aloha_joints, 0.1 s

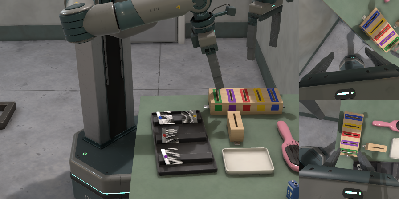R joints 99 46 -86 93 95 -85 7, 690 -263 97, 20 17 -97, 65 -76 0, 69. L joints 101 2 -85 58 -83 100 -123, 703 -36 122, 0 0 -100, 0 -100 0, 128. Torso joints 538. Camera 1450 -1370 759, -60 64 -48, 74 67 -3
[1.770, 0.042, -1.492, 1.018, -1.448, 1.747, -2.147, 1.00, 1.731, 0.806, -1.500, 1.618, 1.656, -1.489, 0.121, 0.54, 0.538]

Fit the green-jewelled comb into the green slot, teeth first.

[1.770, 0.043, -1.492, 1.019, -1.448, 1.747, -2.146, 1.00, 1.725, 0.809, -1.502, 1.622, 1.652, -1.481, 0.121, 0.46, 0.538]
